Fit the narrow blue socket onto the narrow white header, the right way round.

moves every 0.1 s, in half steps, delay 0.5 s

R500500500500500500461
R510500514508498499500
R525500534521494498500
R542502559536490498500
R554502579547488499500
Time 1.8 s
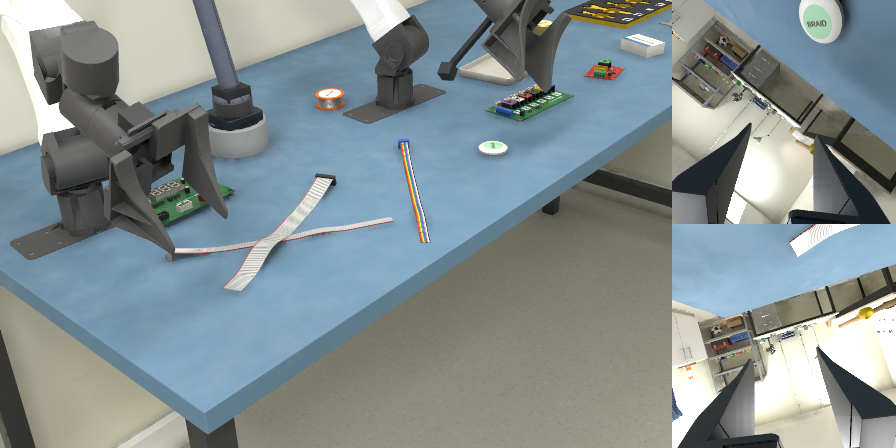C529 R458614449571541443564495577075 L570617549544544422560550562075

R560504593554488503500
R563506602556488510500
R565506606556490514500
R564506608552492519500
R564508608549496524500
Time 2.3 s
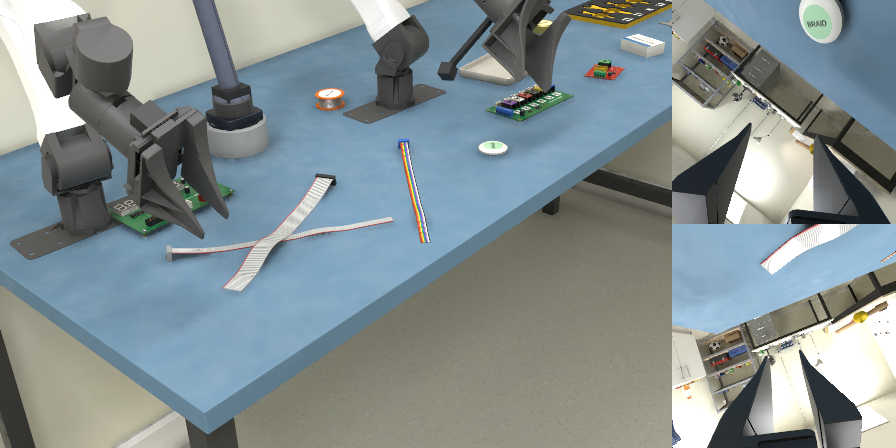C529 R465615458575550456560479577036 L570617549544544422560550562075

R562508607544498528500
R562510607540502530500
R563510609538506534500
R564512608533512537500
R562512607527514538500
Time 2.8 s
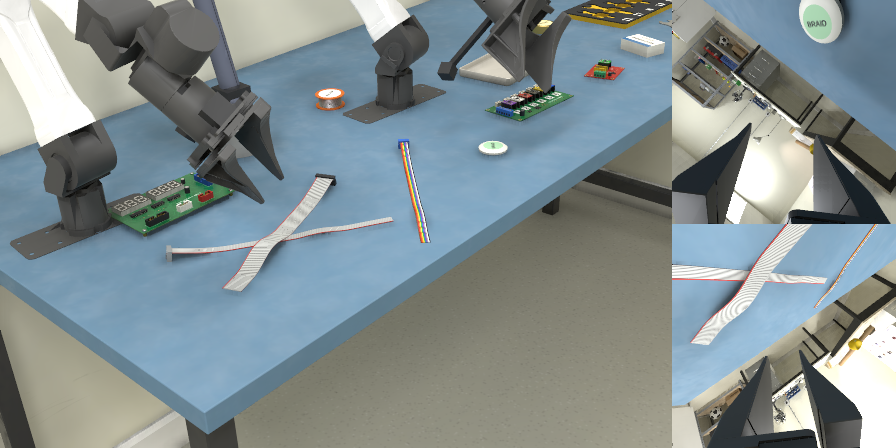C529 R480617483570571489558453567036 L570617549544544422560550562075

R561512608520518541500
R559512607516522540500
R559512607511526540500
R558514606507528539500
R559514607501532540500
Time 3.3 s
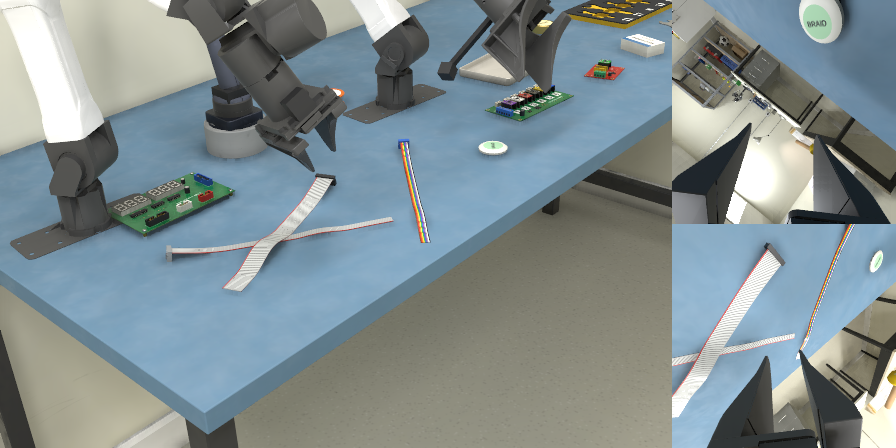C529 R495619507549586509573453549036 L570617549544544422560550562075

R558516606500534539500
R552520600495534535500
R545526590493530531500
R534534570492524526500
R523540550492518519500
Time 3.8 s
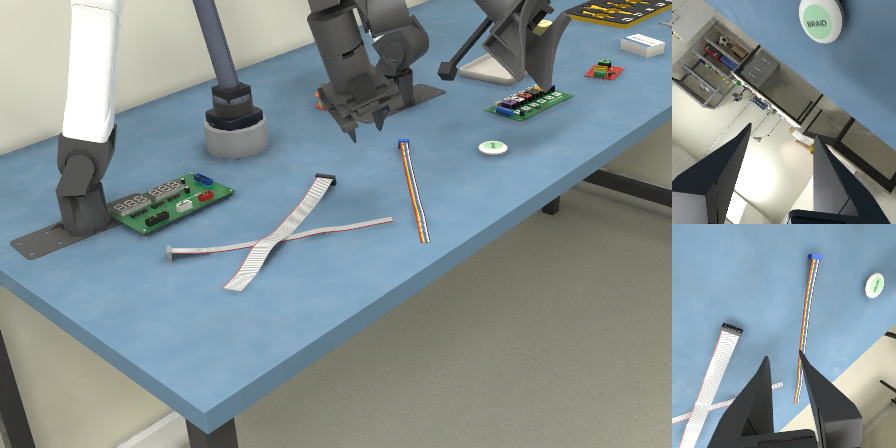C529 R509621532524597511592474528036 L570617549544544422560550562075

R512540535492514514500
R512534525495510511500
R510526517495508507500
hold
hold
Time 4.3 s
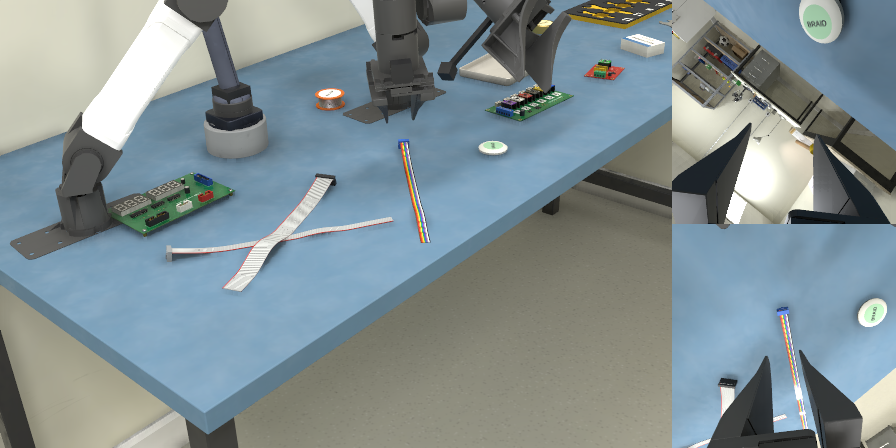C529 R519626550504600504600495507036 L570617549544544422560550562075

R500508503499500502500
hold
R499508502499500502492
R498510510500496500500
R493514524504492498500
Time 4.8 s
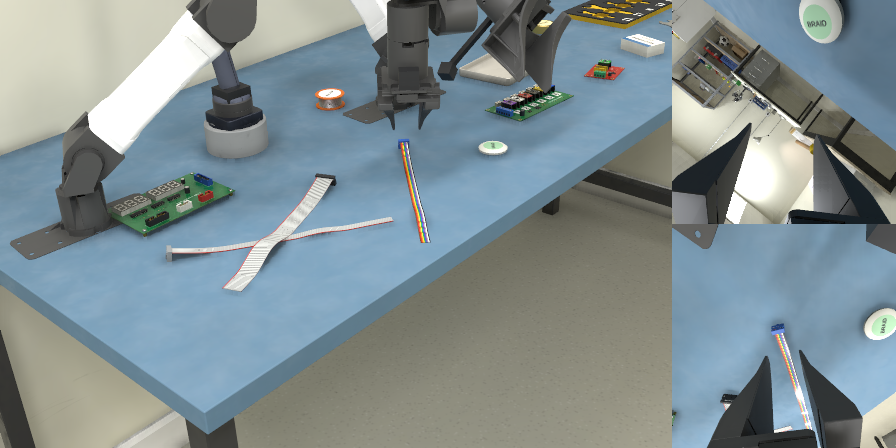C529 R521630553500600502600500502036 L570617549544544422560550562075

R490520532505488496500
R488522531507490497500
R493510524505492496500
R497500518
R501494513505494493500
R500494510
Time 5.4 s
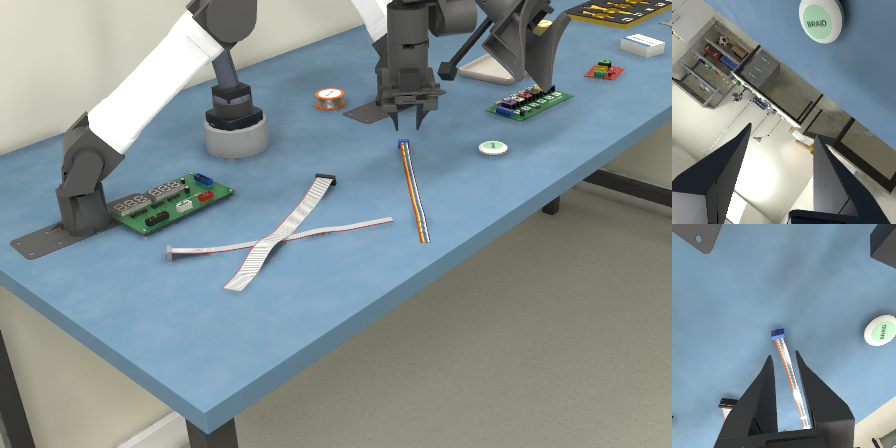C529 R521632556501600504600499505028 L569617549544544422560550562075

R499494509
R498494506
R498492506
hold
hold
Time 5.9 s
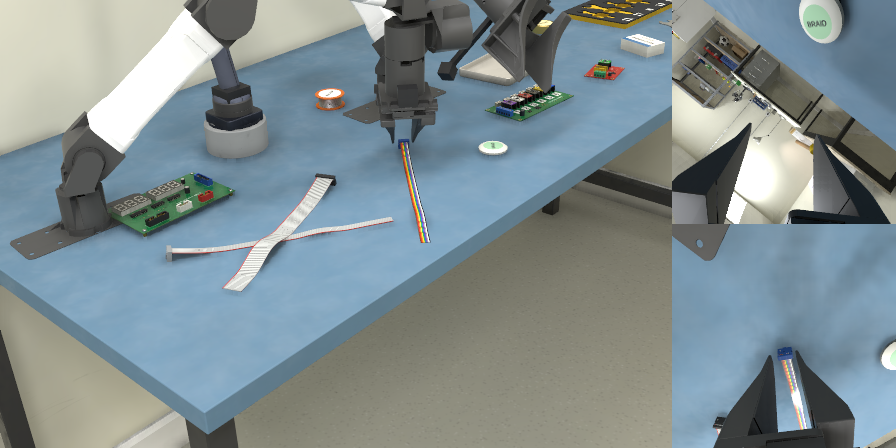C529 R520637559502600505600498509028 L570617549544544422560550562075

R504480505501498496500
R507478505499500494500
R507474505500500493500
hold
hold
hold
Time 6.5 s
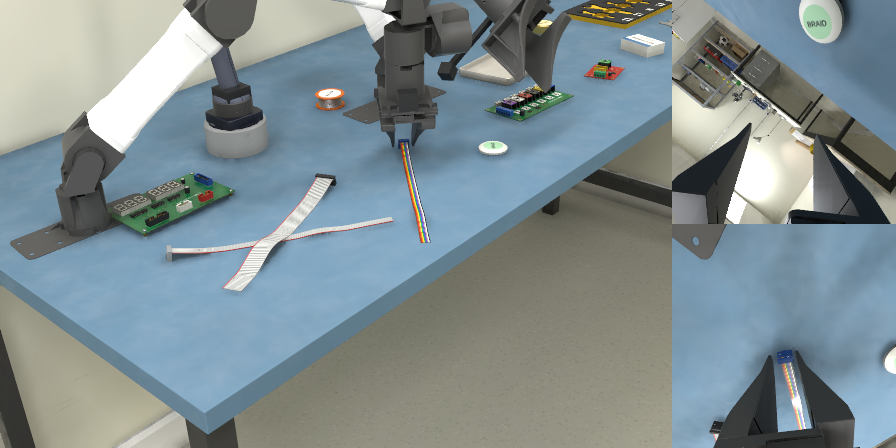C529 R520638559502600505600498509028 L570617549544544422560550562075

R503488502501500498472
R502494501
hold
R502496504
hold
hold
